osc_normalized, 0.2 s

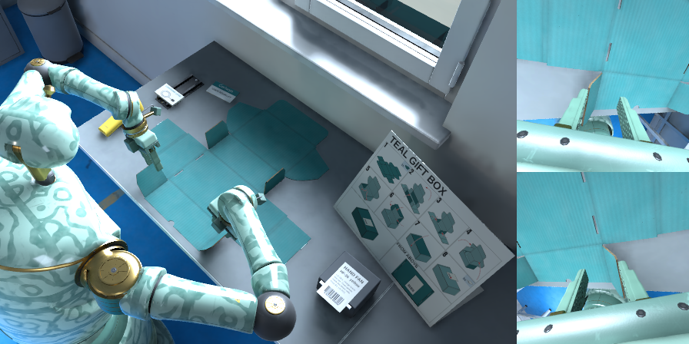R 433 -183 84, -1 33 -94, 0 -94 -33, 46. L 431 117 85, -1 -34 -94, 0 -94 34, 44. Base. Camera 58 -707 1261, 40 41 -82, 71 -70 0

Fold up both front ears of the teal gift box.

[0.001, 0.169, 0.060, 0.206, 0.004, -0.001, 0.20, -0.006, -0.166, 0.060, -0.200, 0.008, -0.001, 0.21, 0.000, 0.000, 0.000]
